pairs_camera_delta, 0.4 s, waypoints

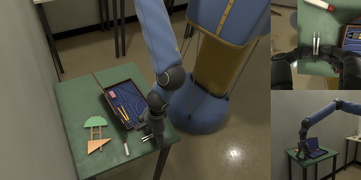R 68 192 925, -2 61 79, -47 -71 53, 25, tips 0 -24 158, 15 23 160, -15 23 160. Camera 844, 2 -62 -78

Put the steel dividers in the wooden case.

position x=+0 y=+1 z=+2 grip=-12 thumb thumb_x=+0 thumb_y=+7 thumb_z=+0 index index_x=+0 index_y=-5 index_z=+0 middle middle_x=+0 middle_y=-5 middle_z=+0
